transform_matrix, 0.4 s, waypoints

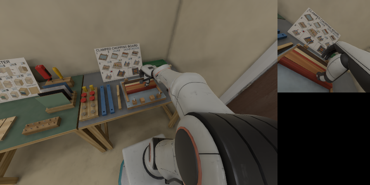R 562 -106 112, 33 -1 -94, 94 0 33, 70, tips 21 21 176, 33 113 178, 9 112 178, -14 57 94, -31 55 84. Base. Head -19 47. Camera 16 130 595, 65 -22 -73, -33 -94 0
matrix: 0.008 0.943 0.334 0.562 1.000 -0.004 -0.014 -0.106 -0.012 0.334 -0.943 0.112; gripper: 0.070; thumb: 0.021 0.021 0.176; index: 0.033 0.113 0.178; middle: 0.009 0.112 0.178; ring: -0.014 0.057 0.094; little: -0.031 0.055 0.084
base: 0.000 0.000 0.000
head: -0.334 0.817

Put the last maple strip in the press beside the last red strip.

matrix: 0.008 0.943 0.334 0.579 1.000 -0.004 -0.014 -0.128 -0.012 0.334 -0.943 0.132; gripper: 0.059; thumb: 0.021 0.029 0.176; index: 0.033 0.105 0.178; middle: 0.009 0.104 0.178; little: -0.030 0.055 0.085
